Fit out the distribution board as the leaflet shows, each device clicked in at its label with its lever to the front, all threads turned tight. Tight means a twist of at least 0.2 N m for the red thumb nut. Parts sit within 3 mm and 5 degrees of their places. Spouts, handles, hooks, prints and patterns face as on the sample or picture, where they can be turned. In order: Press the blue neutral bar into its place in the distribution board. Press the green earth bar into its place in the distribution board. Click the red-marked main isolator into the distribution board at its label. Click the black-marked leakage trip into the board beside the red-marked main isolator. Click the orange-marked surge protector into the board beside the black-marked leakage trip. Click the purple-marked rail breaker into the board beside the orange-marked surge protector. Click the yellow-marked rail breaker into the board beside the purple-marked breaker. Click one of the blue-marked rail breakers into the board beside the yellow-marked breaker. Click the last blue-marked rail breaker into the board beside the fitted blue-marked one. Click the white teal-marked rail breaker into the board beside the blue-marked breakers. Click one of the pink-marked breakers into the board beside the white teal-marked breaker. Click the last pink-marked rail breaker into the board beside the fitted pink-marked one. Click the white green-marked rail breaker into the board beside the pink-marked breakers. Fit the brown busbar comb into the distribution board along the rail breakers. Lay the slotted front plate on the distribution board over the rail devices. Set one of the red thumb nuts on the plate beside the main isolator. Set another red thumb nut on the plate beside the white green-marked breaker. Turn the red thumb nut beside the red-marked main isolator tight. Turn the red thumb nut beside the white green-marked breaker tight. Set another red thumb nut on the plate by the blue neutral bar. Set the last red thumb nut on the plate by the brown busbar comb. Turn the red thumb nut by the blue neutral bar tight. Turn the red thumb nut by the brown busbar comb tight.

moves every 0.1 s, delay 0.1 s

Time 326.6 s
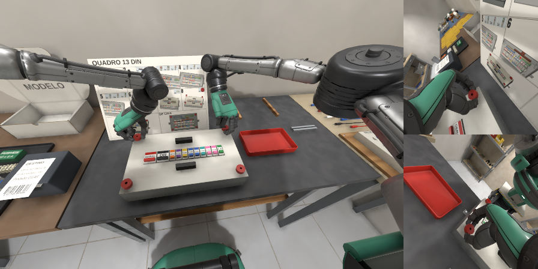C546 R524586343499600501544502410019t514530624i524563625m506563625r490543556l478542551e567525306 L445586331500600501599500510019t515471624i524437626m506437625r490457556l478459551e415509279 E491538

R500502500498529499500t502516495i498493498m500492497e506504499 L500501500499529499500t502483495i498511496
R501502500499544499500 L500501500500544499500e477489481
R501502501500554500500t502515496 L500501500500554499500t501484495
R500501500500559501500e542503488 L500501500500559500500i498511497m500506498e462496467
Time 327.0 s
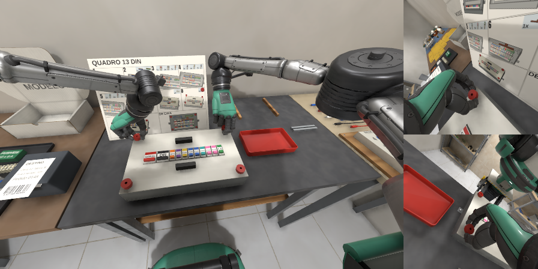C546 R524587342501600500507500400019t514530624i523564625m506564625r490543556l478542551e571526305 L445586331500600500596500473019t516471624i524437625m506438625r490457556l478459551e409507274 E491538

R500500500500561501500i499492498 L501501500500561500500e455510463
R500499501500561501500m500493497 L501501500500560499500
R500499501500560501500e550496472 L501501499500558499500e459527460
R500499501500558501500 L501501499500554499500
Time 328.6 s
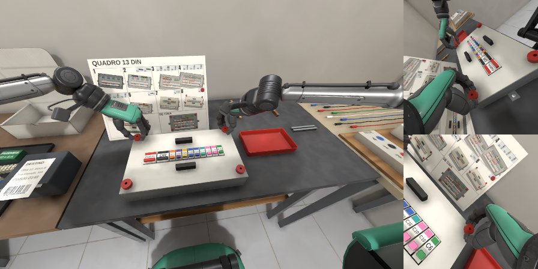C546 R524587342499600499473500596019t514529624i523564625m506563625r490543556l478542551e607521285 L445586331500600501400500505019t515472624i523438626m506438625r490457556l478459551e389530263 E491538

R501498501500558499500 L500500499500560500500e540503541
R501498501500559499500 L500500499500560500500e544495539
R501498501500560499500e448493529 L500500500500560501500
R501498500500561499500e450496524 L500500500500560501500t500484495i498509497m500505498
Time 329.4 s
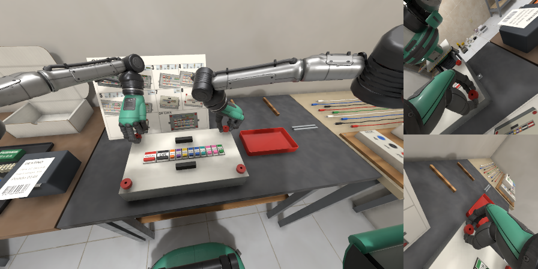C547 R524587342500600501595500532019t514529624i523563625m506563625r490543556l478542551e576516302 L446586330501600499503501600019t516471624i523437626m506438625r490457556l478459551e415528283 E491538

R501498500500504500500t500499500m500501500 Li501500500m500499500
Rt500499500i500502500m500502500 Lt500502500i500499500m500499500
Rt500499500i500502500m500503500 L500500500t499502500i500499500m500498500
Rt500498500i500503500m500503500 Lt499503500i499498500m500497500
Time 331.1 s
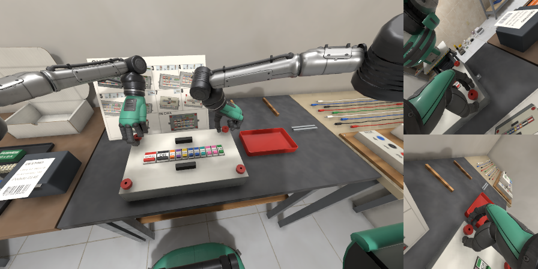C546 R524586342500600500588500547037t515521625i524573625m506573625r490540565l478539559e578513300 L445586331500600500486500599036t515479624i523427625m506427625r490460566l479461559e413528282 E491538

R500498499500443500500 L500498499500443500500
R500498499500441500500e549499474 L500498499500440500500e460500472
R501500499500441500500 L500499499500440500500
R501500500500442501500e547510469 L500499499500440500500e458496461
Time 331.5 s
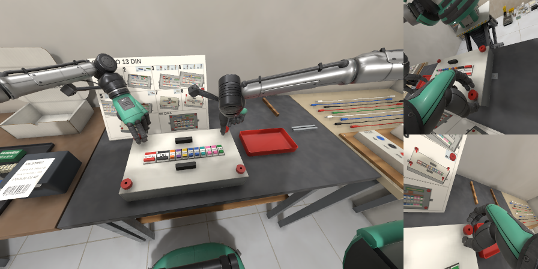C546 R524586342500600500522500598037t515521625i524573625m506573625r490540566l479540559e597512291 L445586331499600500416499554036t515479624i523427625m506427625r490460566l479461559e397529271 E491538

R500500500500445501500 L500499499500442499500
R500499500500448501500e533522475 L500499499501445499500
R501499501500453501500 L500499500501448500500
R502500501500458501500 L501500500501453500500e483489470
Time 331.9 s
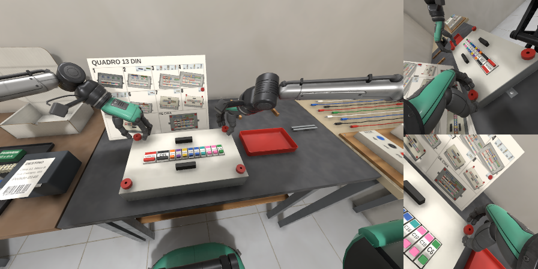C546 R524586342500600499447501585037t515521625i524573625m506573625r490540566l479540559e610519281 L445586331499600500403499474036t515479624i523427625m506427625r490460566l479461559e384526255 E491538

R501499502500461501500 L501499499501458500500
R501499502500463501500 L500500499500461500500
R500499502500463501500e498519506 L500499500500462500500
R501500501500461500500 L501500500500462500500
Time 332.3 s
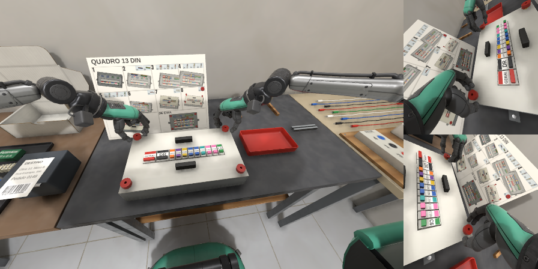C546 R524585342500600500413500550037t515521625i524573625m506573625r490540566l479540559e612521280 L445585330499600500429499429036t515479624i523427625m506427625r490460566l479461559e381522248 E491538

R501501500500460500500 L501500500500462500500e498502499
R500500500500457500500e491505509 L501500500500460500500e500511505
R499500500500451500500 L499500501500455500500
R499500501500446500500 L500499501500450501500
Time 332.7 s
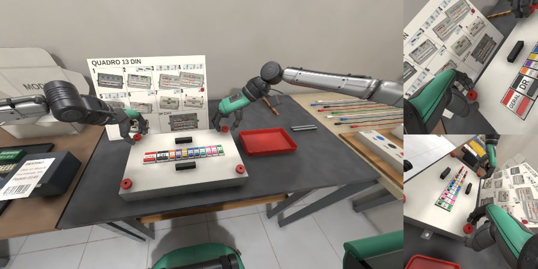C546 R524586343500600500402500481037t515521625i524573625m506573625r490540566l479540559e604529289 L446586331500600499488500401036t515479624i523427625m506427625r490460566l479461559e381523249 E491538

R499501500500443500500 L500501501500446501500
R500500500500441500500e451503531 L500500502500443501500
R500500500500440499500e448496527 L500500501500441501500e537493543
R500500500500440498500t500502500 L500500500499440502500e541493543
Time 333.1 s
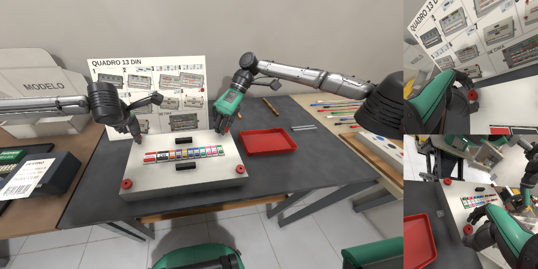C546 R524586342499600499451499413037t515521625i524573625m506573625r490540566l479540559e584530301 L446586331501600500565499424036t515479624i523427625m506427625r490460566l479461559e392520264 E491538

R500499500501440498500t501506499i500498500m500497500r500500499 L500499499499440502500t500495500i500502500m500502500r500500499e541498538
R500500499501443499500t500501500i500501500m500499500r499500500 L501501498499443501500t500500501i500499500m500499500r500499500e541493531
R501502500500453498500i500499500m500499500 L501502498499453501500t500494500i500502500m500503500r500500499l500500499e536487522
R501501501501466498500t500502500i500497500m500497500r500500501e484491502 L501499500499466501500t500498500i500502500r500500501l500499500e527487514
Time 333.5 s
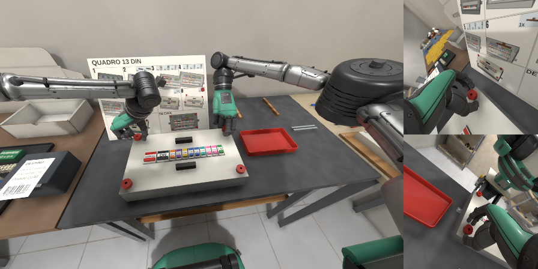C546 R524586342499600499529499404034t515523624i524573625m506572625r490540566l479539559e569529306 L446586331500600501600500494034t515477625i523428625m506428625r490460566l479461559e408517277 E491538

R501500500501482499500t500509500i500490500m500491500 L501500500499483500500t500492500i500509500m500509500l500500501
Rt500511500i500488500m500488500 L500500499500495500500t500496500i500511500m500511500l500500501
Rt500501500i500499500m500499500 L500500499t500496500i500510500m500507500
Rt500505498i500501499m500500499r500500499l500500499 Li500499500m500500499
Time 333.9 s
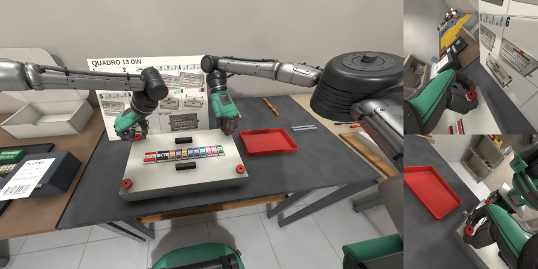C546 R524587342500600499544499410021t515528625i524564626m506564626r490540566l479539559e567527306 L445587331500600501600500510022t515472625i524436626m506435626r490460566l478461560e412516279 E491538

Rt501511496i499499498m500498497r500500497l500500497 Lt500491497i499500499m500502498r500500498l501500499
Rt501515495i499495498m500494497 Lt501485495i499503498m500505497r500500497l501500497
Rr500500497 Lt501484495i499507498m500507497
Rt501514496i499495499m500494498r500500497l501501498 Lt501486496r500500497l501500497
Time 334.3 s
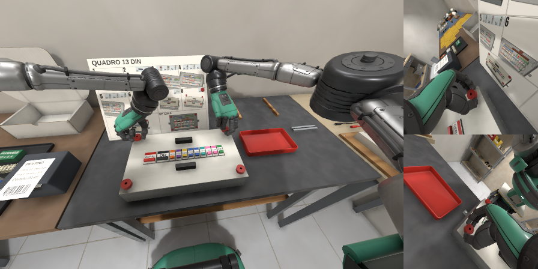C546 R524587342500600500543500410020t516530624i523565624m506565624r490540564l479540557e567527306 L446587331500600500600500510020t515470624i523435625m506434625r490460564l479461558e412516279 E491538

Rl501501498 Lt500491498i499505499m500506499r500500497l501499497
R501499499500504500500r500500497l501501498 L500499499500504500500
R501500499500516500500r500500497l500500498 L500499499500516500500r500500497l500500498
R500500499500531500500l500500498 L500500499500530500500t500490497m500505498r500500497l500500498
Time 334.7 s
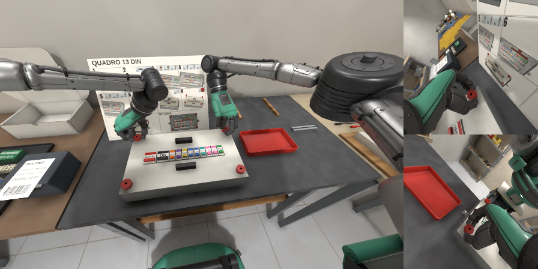C546 R524587342500600500539500408020t515530624i523564624m507565624r490540560l479541555e567527306 L446587331500600500600500504020t516471624i523435625m506435626r490460561l479460555e411515279 E491538

R500500499500546500500r500501497l500500498e522503496 L500500500500545500500e475489481
R500500500501555500500 L500500500500555499500t500489497i500504499r500499497l500499498
R500500500500559500500l500501498e543501486 L500499499500559499500t500487497i500505499m500505498l500499498e462495465
R500500500500560501500 L499499499500559500500t501485496i500505498m500506497
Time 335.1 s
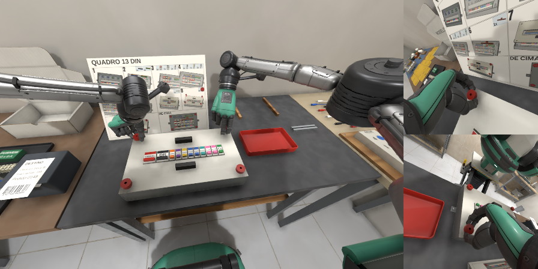C546 R524587342501600500460500408020t515530624i523564624m507565624r490541557l479541552e581529303 L446587331500600500572499431020t515471624i524436625m506435625r490459557l479460552e397512267 E491538

R500500500500560501500r499501499e552498475 L500500500500558500500i499506498m499507497r500499499l500499499e463506460
R500500500501559501500 L499500500500556499500
R500500501500556501500e544495469 L499499500500553499500r499499499e475512466
R500500501500553501500r500502499 L499500500500549499500r499499499
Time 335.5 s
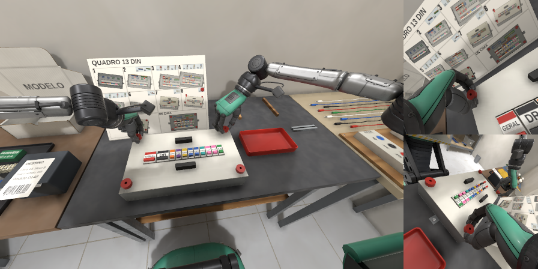C546 R524587342500600499404500471020t515530624i523564624m507565624r490542556l478542551e601528291 L446587330499600499498499400019t516470624i524436625m505435625r490459557l478459551e384516251 E491538

R500500501500548501500 L499500500500544499500
R500500501501544501500e520490478 L499499501500540499500e495505491
R500500501501541501500 L500499501500538499500e496512498
R500500501500539501500 L500499501500537499500e497524503
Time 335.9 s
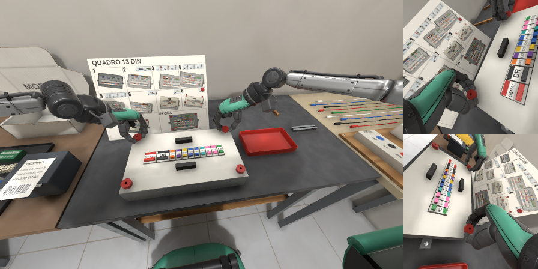C546 R524587342500600500404500529020t516530624i523565624m507565624r490543556l478542551e609525283 L446587330499600499446499416019t516470624i524436625m505435625r490458556l478459551e381518247 E491538

R500500501499538500500 L500499501500538498500t499486496m501507498r500499500
R500501500499538500500e503502498 L500499501500540499500
R500501501500539500500e500510502 L500499501501542499500e505508511
R500500501500543499500 L501499501500547500500
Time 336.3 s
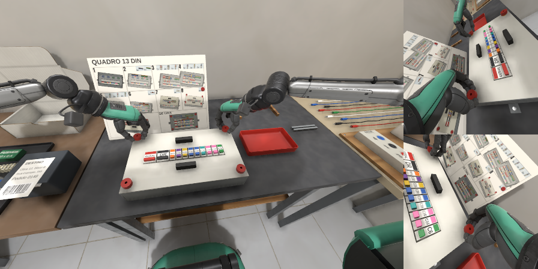C546 R525586342499600499435500576019t515530624i523564624m507565624r490543556l478542551e612521279 L445586330500600500409500458019t516470624i524436625m506435625r490457556l478459551e382526250 E491538

R500500501500548499500 L501499501500553500500
R500501501501553500500e475501525 L501500501500557499500
R500500501501557500500 L501499501500559500500t498485495
R501500501500559500500e456495535 L501499500500561501500e542499540
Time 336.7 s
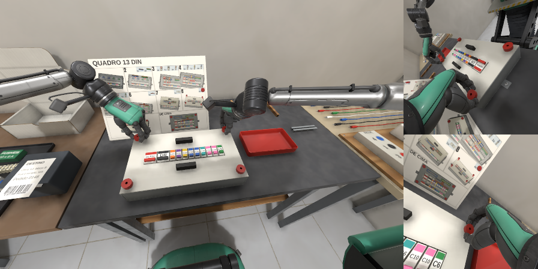C546 R524587342499600501501500600020t515530624i523564624m507565625r490543556l478542551e607523286 L445587331501600501406500534019t516470624i524436625m506435625r490457556l478459551e391531265 E491538

R501500501499560499500e450491533 L501500500500561501500e545495538
R501500501499560499500 L501499500500561501500
R500500500500559499500e450494522 L501499500500560501500e538495524
R500500499499551499500e455483514 L501499500499551501500
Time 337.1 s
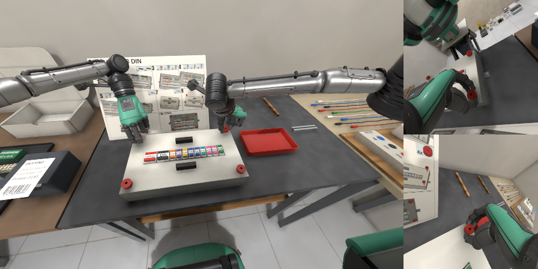C546 R524587342499600501577500564020t515530624i523564624m507565624r490543556l478542551e588521299 L445587331502600501467499595019t516470624i524437625m506435625r490457556l478459551e408530279 E491538

R500499499499539499500t502511497i500496499m499495499e464479507 L501498499499539502500t498488497i499504499m500505498
R500499499499523500500t501504499i500499500m500498500 L501498499500522502500t499496499i500502500m500502499
R501499499t500499500i500501500m500500499 L501499499500509502500t500501500i500499500m500499500
Rt500498500m500501499 Lt500501500m500499500
